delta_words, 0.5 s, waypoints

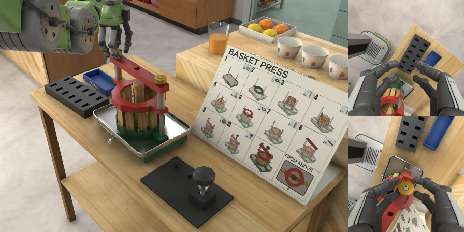R -173 475 1005, 0 100 0, 38 0 92, 29, tips 18 -21 147, 18 24 146, -18 25 147, -18 -23 147. L -404 444 1093, 0 100 -1, 26 1 97, 32, tips 18 24 147, 18 -24 146, -18 -24 147, -18 24 147. Base. Camera 728, 0 58 81, 100 -1 0

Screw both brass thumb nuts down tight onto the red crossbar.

R left 2 up 7 away 1 ccw 20 close 1t500500500i500499501m500498500r500501500 L right 0 close 1t500500500i500500500m500500500r500500500 B500500500
